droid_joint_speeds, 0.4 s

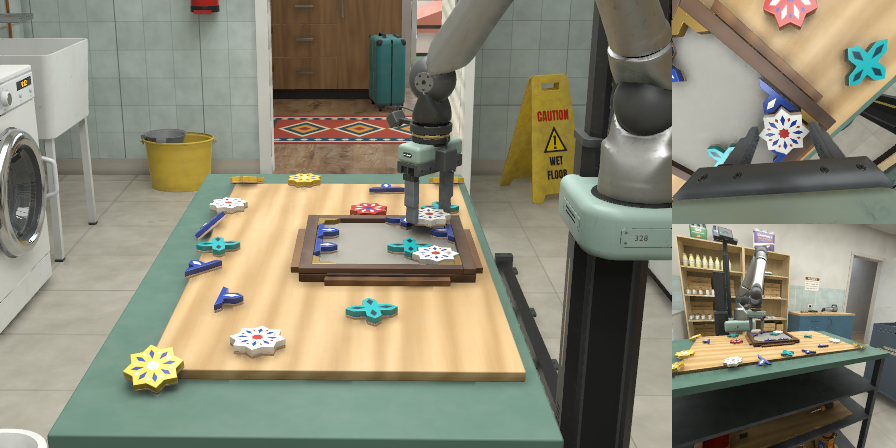R joints 43 27 -46 132 36 34 19, 82 -365 63, 0 0 -100, -70 71 0, 72. Torso joints 510. Camera 1588 -478 529, -95 -3 -31, -3 100 -1

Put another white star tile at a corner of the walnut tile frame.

[0.06, 0.04, 0.06, 0.01, 0.07, -0.04, -0.06, 0.44, 0.000]
